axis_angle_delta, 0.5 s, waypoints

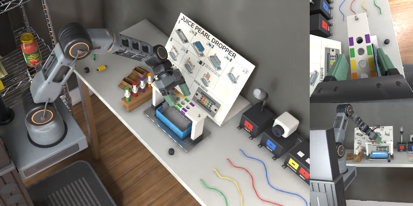R 539 -222 176, 11 -73 -68, -99 -15 0, 67. Base. Camera -121 -1059 1471, 34 52 -78, 84 -55 0

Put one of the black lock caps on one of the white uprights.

position: -0.6 4.9 2.8; rotation: 0.18 0.04 0.98 3.9
base: 0.0 0.0 0.0
